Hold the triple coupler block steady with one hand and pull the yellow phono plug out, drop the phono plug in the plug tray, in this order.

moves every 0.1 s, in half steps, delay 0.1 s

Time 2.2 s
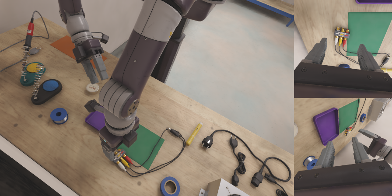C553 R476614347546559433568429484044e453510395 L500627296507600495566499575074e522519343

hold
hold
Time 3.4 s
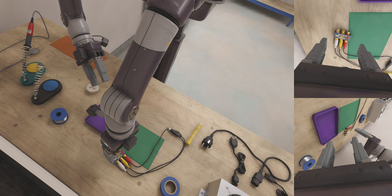C553 R476614347546558433570430487044e453512394 L500632296506600495567500574074e522524343

L501560497
L502548499
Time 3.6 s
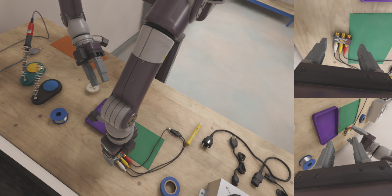C553 R476614347546558433570430487044e453512394 L500639295506600495568499573074e522532343

L502534499
L503516501
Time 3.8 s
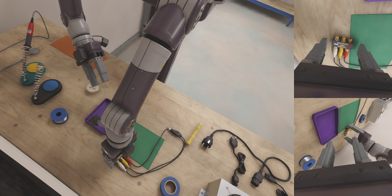C553 R476614346546558433570430487044e453512394 L500643295506600495568499573074e523539343

hold
hold
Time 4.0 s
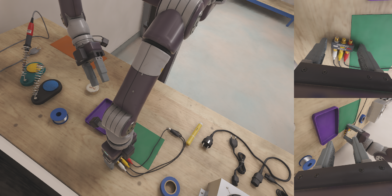C553 R476614347546558433570430487044e453512394 L501645295506600495568500573074e523542344

L499498503497500499460
L499498503499500498460
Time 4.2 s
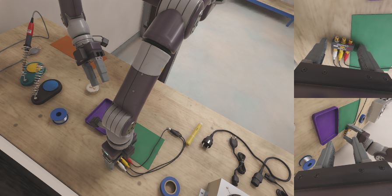C553 R476614347546558433570430487044e453512394 L501645295506600494568500573074e524542344

L501498504500500500460
L502498503500500500490
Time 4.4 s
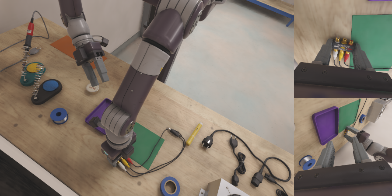C553 R476614347546558433570430487044e453512394 L500645295507600494568500573050e523542344

L502498503500500500490
L501498502500500500490
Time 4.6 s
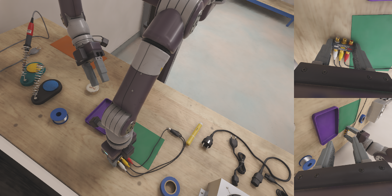C553 R476614347546558433570430487044e453512394 L500645295507600494568500573049e523542344

hold
hold
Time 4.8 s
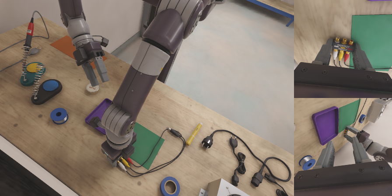C553 R476614347546558433570430487044e453512394 L500645295507600494568500573049e523542344

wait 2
L502472503
L501448504501496502500
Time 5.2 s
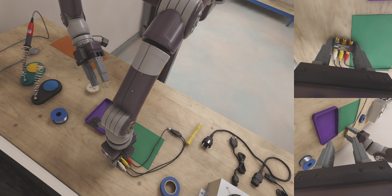C553 R476614347546558433570430487044e453512394 L500645295507600494568500573049e523542344

L495442511505478507500
L492450520509460513500
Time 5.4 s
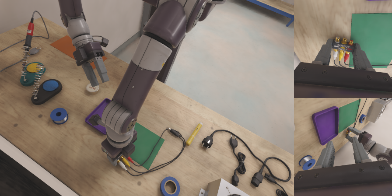C553 R476614346546558433570430487044e453512394 L500640295506600494567500574049e523535343

L490468521514450517500
L489484522515446519500
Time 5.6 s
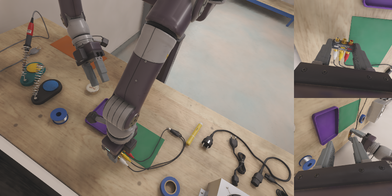C553 R476614347546558433570430487044e453512394 L499635297502600497556501583049e523529342

L489492522516446520500
L488492521519448521500
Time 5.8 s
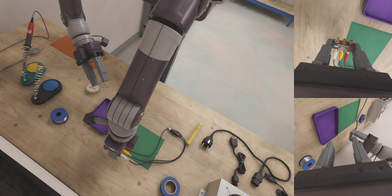C553 R476614347546558433570430487044e453512394 L498634299496600503539499592049e524527341

L488492521521448520500
L488494521522448521500
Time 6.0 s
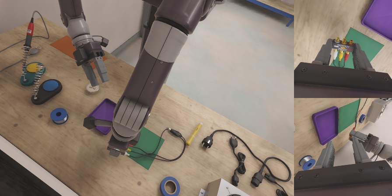C553 R476614347546558433570430487044e453512394 L497633301488599508520495598049e526526340

L487494523524448520500
L487492523528450520500
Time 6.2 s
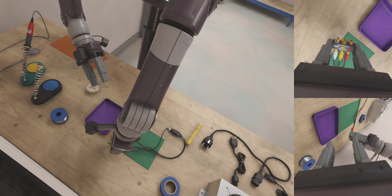C553 R476614347546558433570430487044e453512394 L495633303479597512502488599049e528526339

L486492522530450518500
L486492522531448517500
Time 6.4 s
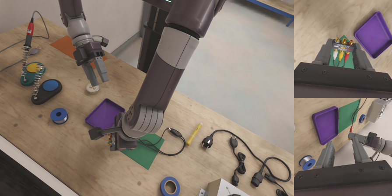C553 R476614347546558433570430487044e453512394 L494632305470594517485478596049e530526338

L488492521533448516500
L489492522536450514500
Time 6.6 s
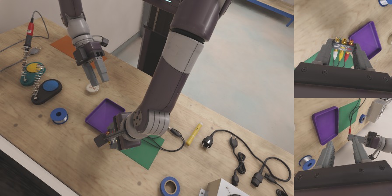C553 R476614347546558433570430487044e453512394 L492631307461590520468466589049e532526338

L489492522537450511500
L488492521538448510500
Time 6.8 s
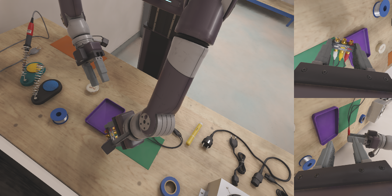C553 R476614347546558433570430487044e453512394 L491631309453585524455454576049e534528337

L486494522537448508500
R501502502 L485496525539448507500
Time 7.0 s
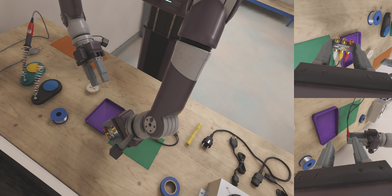C553 R476614347546558433570430487044e453512394 L489630311446580526443443559049e536528336

R505514494 L481502532539446504500
R510528483 L477508540538448503500
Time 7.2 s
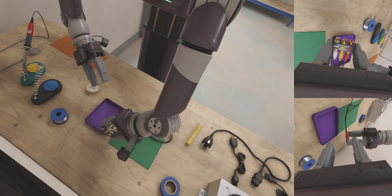C553 R476615346546558433570430487044e453513394 L488630314439575526435434538049e537529336

R516544477 L477514545532458500500
R516550474 L480516541523468499500
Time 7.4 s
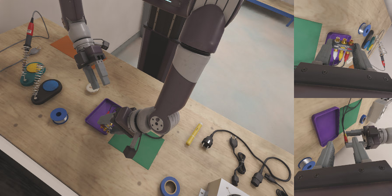C553 R477618344546558433570430488044e454516393 L485631317434571523430430515049e536529337

R516546477 L487510526512482499500
R511536480 L496502512
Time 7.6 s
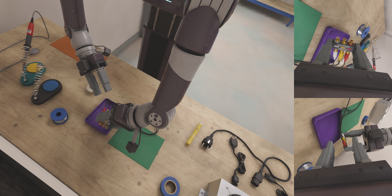C553 R479623341546558433570430488044e456522391 L483633322431570521429430499049e534530337

R508520490
hold
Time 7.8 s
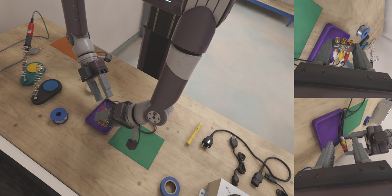C553 R481628339546558433570430488044e458526390 L482633323431569520429430497049e534530338

hold
hold
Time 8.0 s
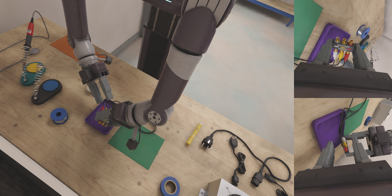C553 R481628338546558433570430487044e458527390 L482633323431569521429430497049e534530338

R499500503
R501500502
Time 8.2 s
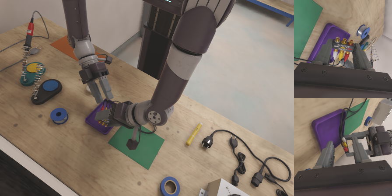C553 R481628338546558433570430487044e458527390 L482633323431569521429430497049e534530338

R503502493497498502500
R506504484495496506500
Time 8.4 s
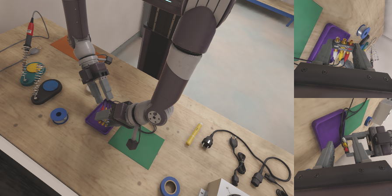C553 R481629338546558432570430488044e458527390 L482633323431569521429430497049e534530338

R509508477496496508500
R509510474496496508486
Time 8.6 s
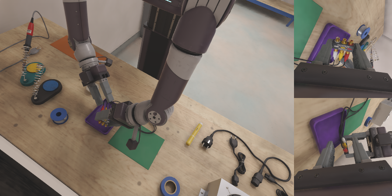C553 R482630336546558432572432490044e459528390 L482633323431569521429430497049e534530338

R509510482
R508508490
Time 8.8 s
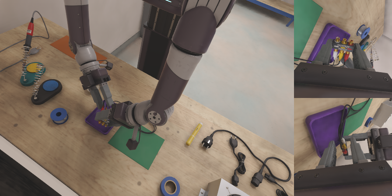C553 R483631333545558432574433492030e461530389 L482633323431569521429430497049e534530338

R505504497
hold
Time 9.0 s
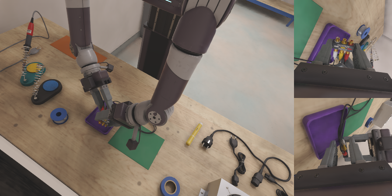C553 R484632332545558432574433492030e462531388 L482633323431569521429430497049e534530338

hold
hold
hold
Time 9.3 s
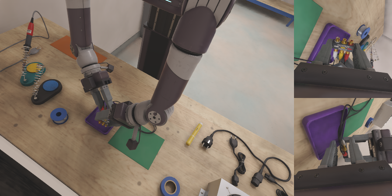C553 R484632332545558432574433492030e462532388 L482633323431569521429430497049e534530338

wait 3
R498496504
hold
hold
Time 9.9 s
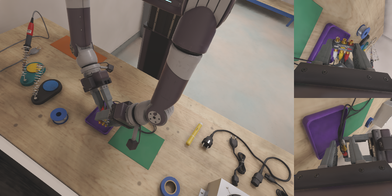C553 R483632332545558432574433492030e462531388 L482633323431569521429430497049e534530338

hold
R503500498
R505502494501502502500
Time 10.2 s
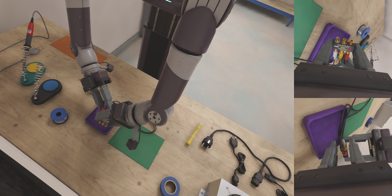C553 R483632332545558432574433492030e462531388 L482633323431569521429430497049e534530338

R507504493
R505502494
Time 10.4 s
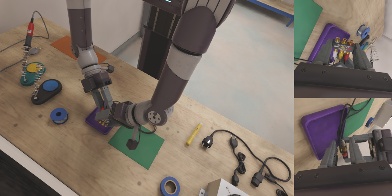C553 R484632331544559432574434491030e463532388 L482633323431569521429430497049e534530338

R502502496
R500500500
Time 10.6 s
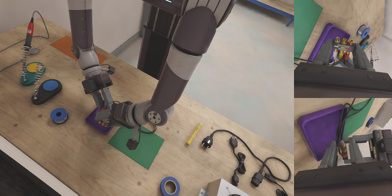C553 R485633330544559432575434491030e463532388 L482633323431569521429430497049e534530338

hold
R499498503498500501470
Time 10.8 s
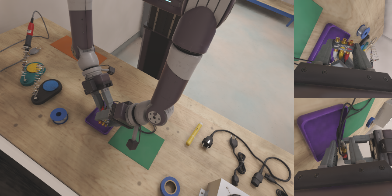C553 R485633330544559432575434491030e464533388 L482633323431569521429430497049e534530338

hold
R502498503500500500500
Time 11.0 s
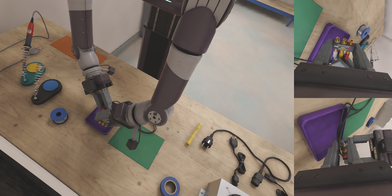C553 R484633330544558432575434491010e464533388 L482633323431569521429430497050e534530338

hold
hold
hold
